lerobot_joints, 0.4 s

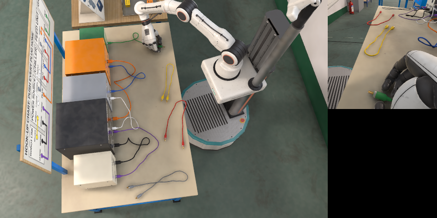R joints 57 68 61 -124 -114 100, 359 -396 -1, -44 21 -87, 43 90 0, 12, tips 25 43 155, 25 91 156, 9 62 105, -14 57 94, -30 55 85. Torso joints 584. Base. Camera 763 695 1683, -15 -35 -93, -94 33 3
{"j1.pos": 57.3, "j2.pos": 68.4, "j3.pos": 61.0, "j4.pos": -124.4, "j5.pos": -114.0, "j6.pos": 99.8, "grip.pos": 9, "thumb_x.pos": 24.5, "thumb_y.pos": 42.7, "thumb_z.pos": 154.9, "index_x.pos": 24.6, "index_y.pos": 90.9, "index_z.pos": 156.5, "middle_x.pos": 9.3, "middle_y.pos": 61.8, "middle_z.pos": 105.0, "ring_x.pos": -14.0, "ring_y.pos": 56.7, "ring_z.pos": 93.9, "little_x.pos": -30.3, "little_y.pos": 55.4, "little_z.pos": 84.6, "t1.pos": 584.5, "forward.pos": 0.0, "left.pos": 0.0, "turn_left.pos": 0.0}

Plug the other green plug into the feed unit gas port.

{"j1.pos": 56.7, "j2.pos": 70.9, "j3.pos": 56.8, "j4.pos": -122.4, "j5.pos": -119.6, "j6.pos": 104.8, "grip.pos": 3, "thumb_x.pos": 24.6, "thumb_y.pos": 47.7, "thumb_z.pos": 154.9, "index_x.pos": 25.6, "index_y.pos": 84.0, "index_z.pos": 156.6, "middle_x.pos": 9.3, "middle_y.pos": 61.9, "middle_z.pos": 105.2, "ring_x.pos": -14.1, "ring_y.pos": 56.9, "ring_z.pos": 93.9, "little_x.pos": -29.9, "little_y.pos": 55.3, "little_z.pos": 84.6, "t1.pos": 584.5, "forward.pos": 0.0, "left.pos": 0.0, "turn_left.pos": 0.0}
